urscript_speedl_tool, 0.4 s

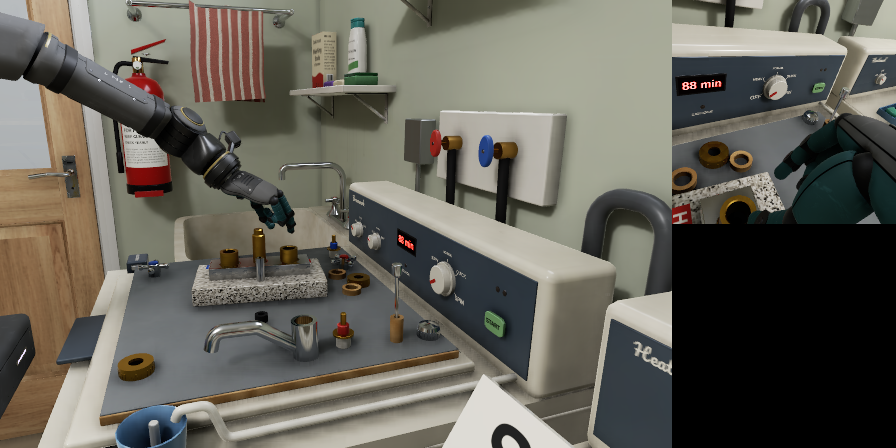R -95 200 766, 30 87 40, 80 0 -60, 19, tips 13 17 104, 13 61 106, 5 36 62. Base. Camera 335, 0 25 97, 100 0 0

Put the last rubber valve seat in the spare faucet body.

speedl(in_tool([-0.171, 0.052, -0.054, -0.19, -0.01, 0.34]), a=5)
rq_move(191)
set_thumb([0.000, 0.000, 0.000])
set_index([0.000, 0.000, 0.000])
set_middle([0.000, 0.000, 0.000])
set_base([0.000, 0.000, 0.000])
